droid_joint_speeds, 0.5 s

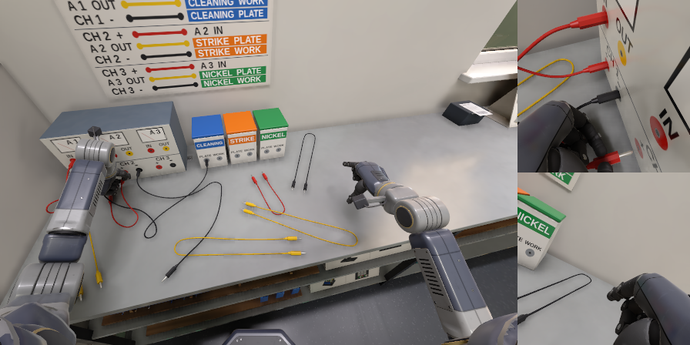R joints 85 36 -79 113 35 -48 12, 535 -276 108, 47 15 -87, 88 0 48, 72, tips 15 -12 123, 16 105 124, 6 44 74, -10 40 66, -21 39 60. L joints 49 54 -47 66 16 -87 111, 600 478 36, 51 -19 -84, 25 -90 36, 0, tips 17 -35 106, 18 -56 108, 7 -44 64, -10 -42 57, -22 -41 52. Torso joints 501. Base. Head 0 46. Camera 114 0 583, 70 0 -72, 0 -100 0

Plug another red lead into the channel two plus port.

[0.00, 0.00, 0.00, 0.00, 0.00, 0.00, 0.00, 0.26, 0.000, 0.000, 0.000, 0.000, 0.000, 0.000, 0.000, 0.000, 0.000, 0.000, 0.000, 0.000, 0.000, 0.000, 0.000, 0.00, 0.00, 0.00, 0.00, 0.00, 0.00, 0.00, 1.00, 0.000, 0.000, 0.000, 0.000, 0.000, 0.000, 0.000, 0.000, 0.003, 0.000, 0.000, 0.004, 0.001, 0.001, 0.002, 0.000, 0.000, 0.000, 0.000, 0.00, 0.00]
